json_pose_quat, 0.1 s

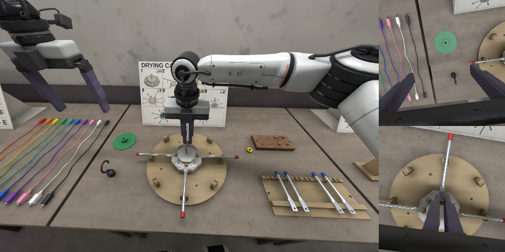R 464 -23 863, 0 0 -100, -12 -99 0, 9. L 492 289 1008, 0 0 -100, -11 -99 0, 128. Base. Camera 152 -6 1226, 73 -6 -68, -8 -100 0
{"right": {"position": [0.464, -0.023, 0.863], "rotation": [0.001, -0.998, 0.058, 0.001], "gripper": 0.009}, "left": {"position": [0.492, 0.289, 1.008], "rotation": [0.000, -0.998, 0.057, 0.001], "gripper": 0.128}, "base": [0.000, 0.000, 0.000]}

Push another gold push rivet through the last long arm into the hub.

{"right": {"gripper": 0.000}}
